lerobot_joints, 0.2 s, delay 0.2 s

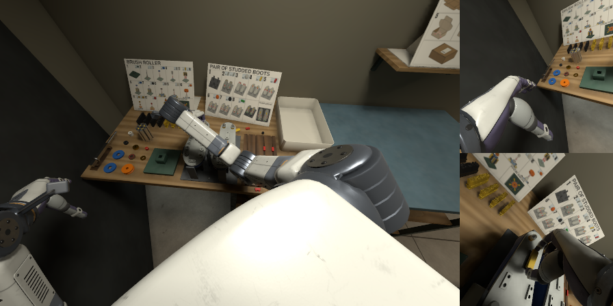R joints 35 8 -19 87 -20 -107 48, 606 -260 139, -15 -13 -98, 68 -73 -1, 28, tips 16 17 124, 15 74 125, 7 45 63, -10 43 56, -22 42 51. L joints 19 18 -10 135 12 -102 28, 497 198 253, 18 -9 -98, -98 -8 -18, 96, tips 15 12 123, 21 -106 124, 4 -106 125, -13 -107 122, -28 -104 102. Torso joints 819. Base. Head -40 54. Camera 106 -46 672, 45 -37 -81, -64 -77 0
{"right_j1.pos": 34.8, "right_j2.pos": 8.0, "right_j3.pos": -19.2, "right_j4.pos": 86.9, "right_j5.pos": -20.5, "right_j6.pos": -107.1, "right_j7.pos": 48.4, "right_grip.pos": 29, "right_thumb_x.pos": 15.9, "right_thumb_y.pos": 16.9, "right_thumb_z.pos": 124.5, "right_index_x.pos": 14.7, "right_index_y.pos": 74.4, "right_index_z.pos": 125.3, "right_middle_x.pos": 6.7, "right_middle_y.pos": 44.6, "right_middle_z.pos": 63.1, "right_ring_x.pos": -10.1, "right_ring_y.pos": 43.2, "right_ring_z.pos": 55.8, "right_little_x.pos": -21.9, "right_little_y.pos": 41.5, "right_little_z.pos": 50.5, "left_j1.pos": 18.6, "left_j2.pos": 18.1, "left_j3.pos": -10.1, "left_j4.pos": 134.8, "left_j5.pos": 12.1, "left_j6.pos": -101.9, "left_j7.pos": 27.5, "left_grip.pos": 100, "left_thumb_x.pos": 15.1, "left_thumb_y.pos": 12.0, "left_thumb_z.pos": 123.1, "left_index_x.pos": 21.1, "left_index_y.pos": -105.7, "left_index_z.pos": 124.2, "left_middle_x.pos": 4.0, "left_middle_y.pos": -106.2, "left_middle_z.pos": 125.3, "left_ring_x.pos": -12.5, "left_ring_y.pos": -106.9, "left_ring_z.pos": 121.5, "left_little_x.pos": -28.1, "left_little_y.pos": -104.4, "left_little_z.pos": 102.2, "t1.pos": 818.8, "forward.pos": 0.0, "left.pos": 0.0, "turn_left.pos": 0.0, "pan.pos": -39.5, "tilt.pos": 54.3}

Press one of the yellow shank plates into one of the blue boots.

{"right_j1.pos": 34.7, "right_j2.pos": 8.1, "right_j3.pos": -19.2, "right_j4.pos": 86.7, "right_j5.pos": -20.4, "right_j6.pos": -106.8, "right_j7.pos": 48.4, "right_grip.pos": 13, "right_thumb_x.pos": 17.0, "right_thumb_y.pos": 32.8, "right_thumb_z.pos": 122.1, "right_index_x.pos": 17.0, "right_index_y.pos": 59.0, "right_index_z.pos": 122.6, "right_middle_x.pos": 6.7, "right_middle_y.pos": 44.7, "right_middle_z.pos": 63.1, "right_ring_x.pos": -10.2, "right_ring_y.pos": 43.5, "right_ring_z.pos": 55.7, "right_little_x.pos": -21.5, "right_little_y.pos": 41.6, "right_little_z.pos": 50.4, "left_j1.pos": 18.6, "left_j2.pos": 18.1, "left_j3.pos": -10.1, "left_j4.pos": 134.7, "left_j5.pos": 12.1, "left_j6.pos": -101.9, "left_j7.pos": 27.5, "left_grip.pos": 100, "left_thumb_x.pos": 15.1, "left_thumb_y.pos": 12.0, "left_thumb_z.pos": 123.1, "left_index_x.pos": 21.1, "left_index_y.pos": -105.7, "left_index_z.pos": 124.2, "left_middle_x.pos": 4.0, "left_middle_y.pos": -106.2, "left_middle_z.pos": 125.3, "left_ring_x.pos": -12.5, "left_ring_y.pos": -106.9, "left_ring_z.pos": 121.5, "left_little_x.pos": -28.1, "left_little_y.pos": -104.4, "left_little_z.pos": 102.2, "t1.pos": 818.8, "forward.pos": -0.1, "left.pos": 0.0, "turn_left.pos": 0.0, "pan.pos": -39.5, "tilt.pos": 54.3}
